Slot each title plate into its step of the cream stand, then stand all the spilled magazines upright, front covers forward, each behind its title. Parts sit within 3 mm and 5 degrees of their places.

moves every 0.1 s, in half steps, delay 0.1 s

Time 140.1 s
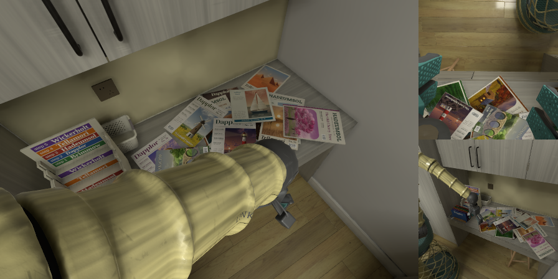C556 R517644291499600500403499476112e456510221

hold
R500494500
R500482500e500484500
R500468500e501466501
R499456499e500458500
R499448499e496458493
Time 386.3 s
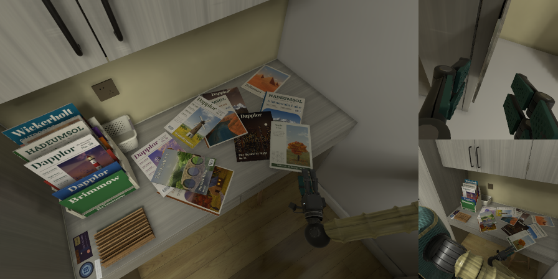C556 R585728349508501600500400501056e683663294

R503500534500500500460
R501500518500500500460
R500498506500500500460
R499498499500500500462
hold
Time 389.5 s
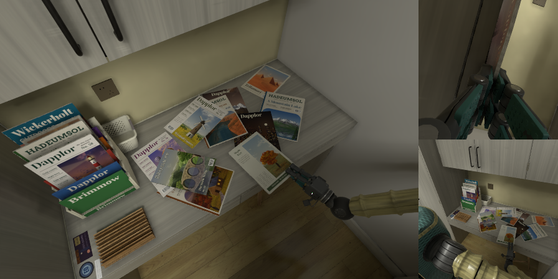C556 R571727355431500572500400500003e693641296

R499500499500500500540
R499500499500500500540
R499498499500500500540
R500498500500500500525
hold
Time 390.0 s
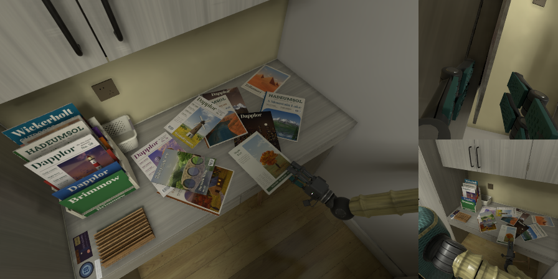C556 R571727355431500572500400500051e693641296

hold
R493500496500504500500
R484500490500512500500
R475498483500522500500
R465498476500530500500
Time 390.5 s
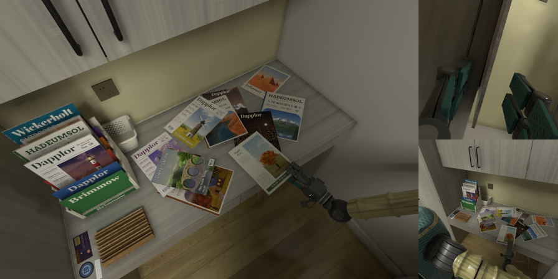C556 R569727354435500576500400500052e692643296

R460500472500536500500
R456500467500540500500
R453498467500542500500e446592497
R452500466500544500500e438600494
R453500465500544500500e426604491
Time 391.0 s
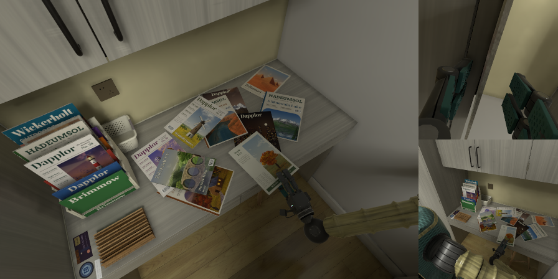C556 R558727346465500594500400500052e682661297

R455500466500542500500e421602489
R458500466500540500500
R462500470500536500500
R469498477501528501500
R479500484501520501500
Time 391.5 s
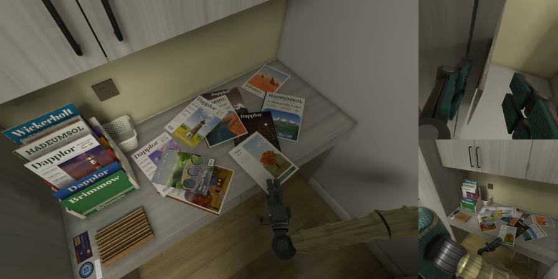C556 R547727338500501600499400501052e661686294

R489500489500512500460
R496500496500504500460
R499498499500500500460
R500498500500500500469
hold
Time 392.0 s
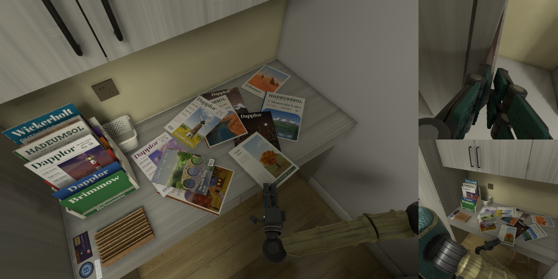C556 R545727336508501600500400501006e655692293

hold
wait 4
R499500501
R500500503
hold
hold
